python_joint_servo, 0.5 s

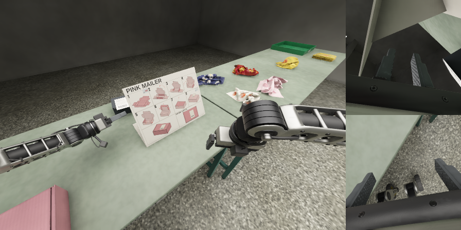R joints 76 56 -85 138 -117 91 -90, 346 -182 163, 27 -4 -96, -14 -99 0, 106. L joints 45 61 -76 81 28 34 -103, 549 245 135, 70 -71 -5, 53 56 -63, 30. Torso joints 451. Base. Head 0 43. Camera 123 0 530, 73 0 -68, 0 -100 0
right.servo_j([1.325, 0.973, -1.490, 2.410, -2.035, 1.586, -1.575])
right.gripper.move(0.106)
left.servo_j([0.778, 1.059, -1.333, 1.420, 0.482, 0.592, -1.805])
left.gripper.move(0.030)
torso.move(0.451)
base.move(0.000, 0.000, 0.000)
head.move(0.000, 0.751)

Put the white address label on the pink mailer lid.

right.servo_j([1.323, 0.973, -1.492, 2.409, -2.038, 1.585, -1.575])
left.servo_j([0.545, 0.861, -0.996, 1.339, 1.101, 0.422, -1.843])
head.move(0.001, 0.749)
